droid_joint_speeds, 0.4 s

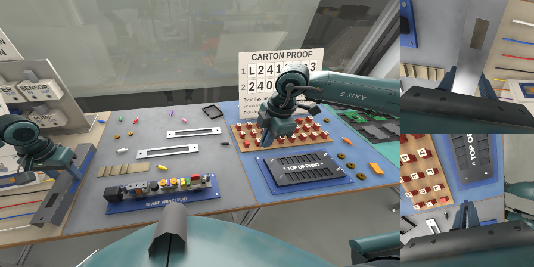R joints 91 61 -94 114 -90 88 -37, 413 -265 931, 0 -1 -100, -100 0 0, 7. L joints 87 70 -103 103 85 -75 -150, 425 371 848, -1 1 -100, 6 100 1, 49. Torso joints 374. Base. Head -8 45. Camera 110 -12 1305, 70 -10 -71, -14 -99 0

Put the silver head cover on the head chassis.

[-0.02, -0.62, 0.04, 0.24, 0.01, 0.00, 0.84, 1.00, 0.32, -0.03, 0.18, 0.21, 0.20, -0.42, 1.40, 0.65, -0.001, 0.000, 0.000, 0.000, 0.00, 0.00]
